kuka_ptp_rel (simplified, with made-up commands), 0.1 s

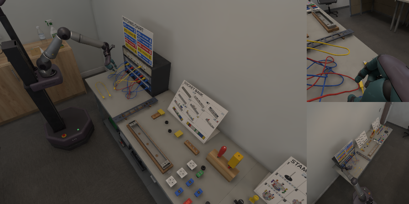R joints 19 45 13 75 118 -76 -13, 603 -279 955, 38 -44 -81, -76 -65 0, 14, tips 15 26 124, 15 68 125, 6 43 74, -10 40 66, -22 39 59. Torso joints 624. Base. Camera 161 -1588 1842, 40 59 -70, 84 -55 2

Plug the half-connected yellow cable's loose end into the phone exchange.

PTP_REL {A1 0.22, A2 0.86, A3 -0.43, A4 -0.88, A5 1.52, A6 -2.11, A7 2.06}
GRIP(13.7)
